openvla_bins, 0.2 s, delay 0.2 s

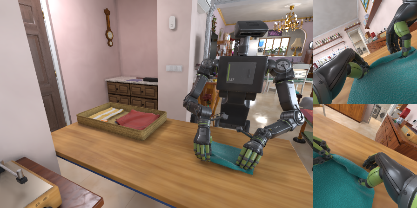R 254 253 750, 20 97 11, -50 20 -84, 41, tips 15 18 125, 21 74 125, 4 75 125, -13 75 122, -28 77 109. L 372 268 691, -58 80 -14, 43 45 78, 0, tips 16 -40 124, 22 -48 125, 4 -51 126, -12 -47 122, -27 -49 110. Base. Camera 1295, -1 -95 -31

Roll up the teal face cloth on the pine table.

128 128 128 128 128 128 111 128 128 128 128 128 128 128 128 128 128 128 128 128 128 128 128 128 128 128 128 128 1 128 128 128 128 128 128 128 128 128 128 128 128 128 128 128 128 128 128
